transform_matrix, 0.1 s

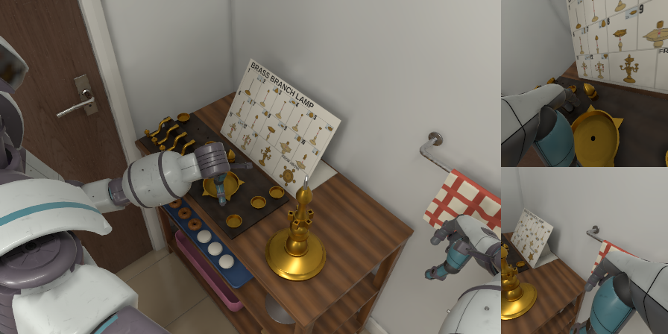R 667 -505 324, -15 32 -94, 90 44 1, 43, tips 21 15 153, 22 101 155, 9 55 93. L 583 144 54, 0 0 -100, -53 -85 0, 119, tips 21 32 141, 30 -146 143, 6 -147 144. Base. Camera 61 -608 1117, 44 51 -74, 76 -65 0
right matrix: -0.418 0.896 -0.151 0.667 0.837 0.445 0.318 -0.505 0.352 0.006 -0.936 0.324; gripper: 0.043; thumb: 0.021 0.015 0.153; index: 0.022 0.101 0.155; middle: 0.009 0.055 0.093
left matrix: 0.850 -0.527 -0.001 0.583 -0.527 -0.850 0.003 0.144 -0.002 -0.002 -1.000 0.054; gripper: 0.119; thumb: 0.021 0.032 0.141; index: 0.030 -0.146 0.143; middle: 0.006 -0.147 0.144
base: 0.000 0.000 0.000

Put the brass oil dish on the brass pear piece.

right matrix: -0.420 0.895 -0.152 0.667 0.836 0.446 0.318 -0.505 0.352 0.006 -0.936 0.324; gripper: 0.042; thumb: 0.022 0.015 0.153; index: 0.022 0.102 0.155; middle: 0.009 0.055 0.092
left matrix: 0.850 -0.527 -0.001 0.583 -0.527 -0.850 0.003 0.143 -0.002 -0.002 -1.000 0.045; thumb: 0.021 0.028 0.144; index: 0.030 -0.141 0.147; middle: 0.006 -0.142 0.148
